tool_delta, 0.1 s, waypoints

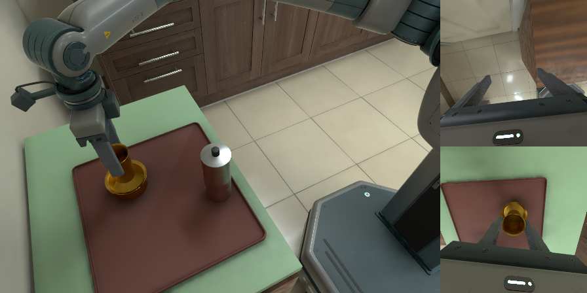R -240 485 374, -1 100 0, -25 0 97, 58. L 139 456 -401, 0 100 0, -41 0 91, 128. Base. Camera 1326, -3 77 63, 100 4 0

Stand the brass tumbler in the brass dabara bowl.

R500500540500500500489 L500500500500500500500 B500500500
